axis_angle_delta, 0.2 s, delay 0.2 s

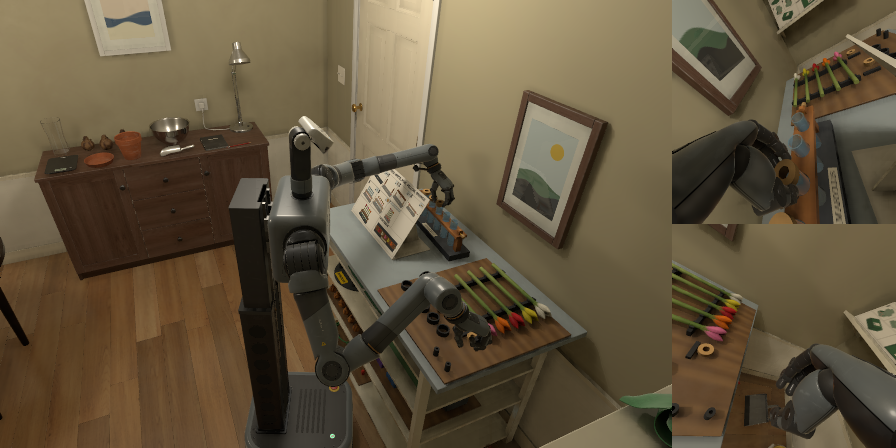R 534 -308 212, -2 0 -100, 100 1 -2, 25, tips 17 26 123, 25 67 125, 6 68 125, -13 40 67. L 598 524 171, -2 -5 -100, -77 64 -1, 30, tips 16 -24 123, 26 -71 125, 6 -70 124, -14 -43 56. Base. Camera 182 -1159 1186, -2 83 -56, 100 3 0

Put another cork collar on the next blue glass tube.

right position: 0.0 0.0 0.0; thumb: 0.0 0.0 0.0; index: 0.0 0.0 0.0; middle: 0.0 0.1 0.0; ring: 0.0 0.0 -0.1
left position: 0.1 0.0 -0.7; rotation: 0.93 -0.36 0.11 0.1; gripper: 1.5; thumb: 0.1 -1.3 -0.3; index: -0.1 0.7 -0.1; middle: 0.0 0.6 -0.2; ring: 0.0 0.0 0.0
